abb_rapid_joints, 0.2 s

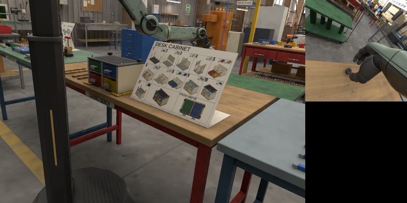R joints -10 35 56 -9 -52 15, 806 125 934, 4 0 -100, 100 -2 4, 44, tips 19 24 149, 31 87 150, 8 88 150, -13 48 80. Torso joints 793. Base. Camera -27 -1121 1233, 32 88 -34, 95 -32 6
MoveAbsJ [-10.3,34.6,55.6,-9.2,-51.9,14.9], vmax, fine, tool0;
g_MoveTo 44.3;
Set_thumb [19.1,24.3,148.7];
Set_index [30.6,87.5,149.8];
Set_middle [8.5,88.0,150.0];
Set_ring [-13.4,48.1,79.6];
Set_torso [793.5];
Set_base [0.0,0.0,0.0];

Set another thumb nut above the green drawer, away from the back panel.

MoveAbsJ [-10.5,34.6,53.8,-10.0,-49.5,15.7], vmax, fine, tool0;
g_MoveTo 44.4;
Set_thumb [19.2,24.3,148.7];
Set_index [30.4,87.7,149.8];
Set_ring [-13.4,48.3,78.8];
